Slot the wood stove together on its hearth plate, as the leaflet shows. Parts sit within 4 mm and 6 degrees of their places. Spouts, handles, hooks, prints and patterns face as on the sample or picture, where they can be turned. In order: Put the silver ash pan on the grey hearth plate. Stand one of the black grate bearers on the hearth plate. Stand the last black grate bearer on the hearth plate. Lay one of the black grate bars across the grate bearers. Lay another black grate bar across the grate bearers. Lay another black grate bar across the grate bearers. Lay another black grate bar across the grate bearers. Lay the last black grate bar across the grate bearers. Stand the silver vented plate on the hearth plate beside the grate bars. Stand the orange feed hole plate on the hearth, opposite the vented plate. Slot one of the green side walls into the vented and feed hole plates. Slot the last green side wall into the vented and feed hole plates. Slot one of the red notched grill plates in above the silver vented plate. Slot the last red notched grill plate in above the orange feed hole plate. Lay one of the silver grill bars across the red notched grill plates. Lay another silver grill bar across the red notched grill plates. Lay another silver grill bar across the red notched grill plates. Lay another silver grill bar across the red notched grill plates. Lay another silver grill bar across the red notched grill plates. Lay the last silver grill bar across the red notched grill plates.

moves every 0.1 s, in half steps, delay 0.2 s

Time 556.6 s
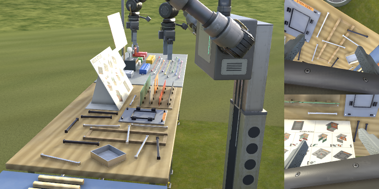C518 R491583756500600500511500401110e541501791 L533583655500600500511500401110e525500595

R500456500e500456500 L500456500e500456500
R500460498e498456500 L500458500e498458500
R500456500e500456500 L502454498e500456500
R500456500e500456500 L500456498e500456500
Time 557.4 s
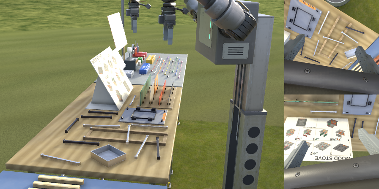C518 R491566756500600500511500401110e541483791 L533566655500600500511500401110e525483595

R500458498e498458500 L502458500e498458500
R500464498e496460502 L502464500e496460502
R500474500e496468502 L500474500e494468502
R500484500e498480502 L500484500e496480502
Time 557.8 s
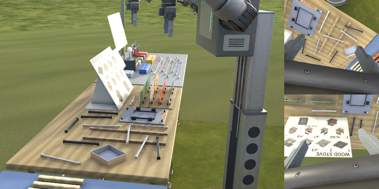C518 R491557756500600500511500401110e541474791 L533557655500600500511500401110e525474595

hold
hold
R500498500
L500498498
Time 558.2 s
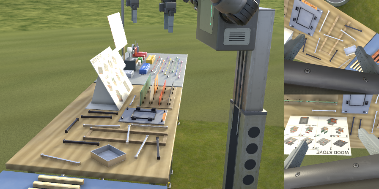C518 R491553756500600500511500401110e540469791 L533553655500600500511500401110e524469595

hold
hold
B504500493
B513500479
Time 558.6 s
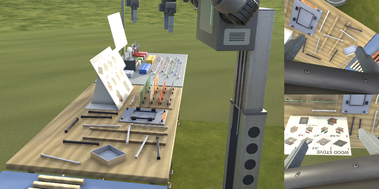C518 R491553756500600500511500401110e540470791 L533553655500600500511500401110e524469595

R498500502 L498500502 B523499460
B532498446
R492506508 B538498437
B540498436
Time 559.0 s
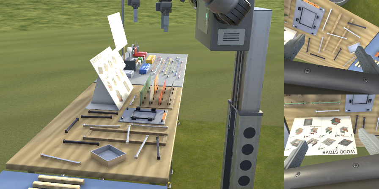C518 R493552764499600500503500400110e543469795 L527553660500600500503500400110e515469600

L498500504 B538498436
L504498500 B534498442
B527499453
B518499470
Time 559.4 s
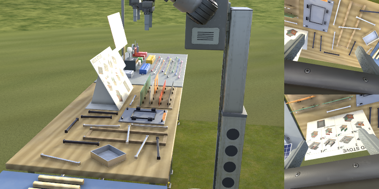C518 R495554786500600499484500401110e552470806 L509553678501600500484500401110e488470619

R504496494 B508500486
R502496492 B501500488
L504498492 B499500475
R506496498 B500500455
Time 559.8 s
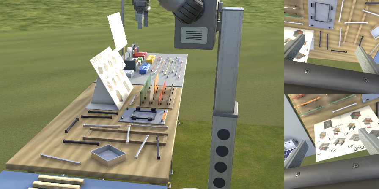C518 R499554795500600499476499403110e558470810 L504553686500600500476500403110e475470632

B500500442
L503500512 B500500437
B500500439
B500500448
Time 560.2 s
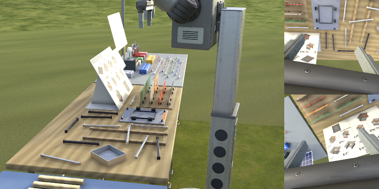C518 R517553803500600500463500407110e574469812 L508553695500600500463500407110e472469644

B500500464
B500500483
R494496492 L496500492
R492500496 L494500496
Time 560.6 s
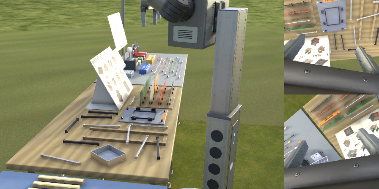C518 R537553812499600499451499413110e596470812 L513553706500600500451500413110e469469661

hold
L500500502
hold
hold
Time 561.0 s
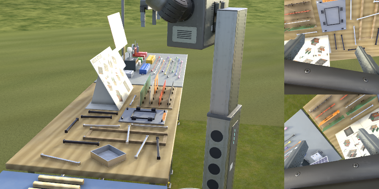C518 R536553811500600500451500413110e597469811 L511553705500600500451500413110e469469662

hold
hold
hold
hold
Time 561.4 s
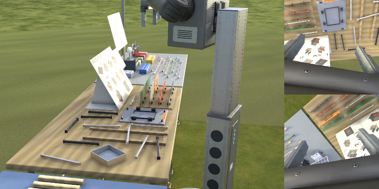C518 R536553811500600500451500413110e597469811 L512553705500600500451500413110e469469662

L488510493500492500500e495496488
L473522481500484500500e489494475
L454538466500472500500e472510463
L442548457500466500500
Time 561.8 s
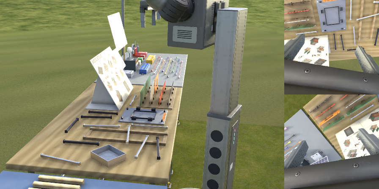C518 R536553812500600500451500413110e597469811 L510554704500600500454500411110e469469661

L433554454500462500500
L429558454500458500500
L433558454500458500500
L435558453500458502500
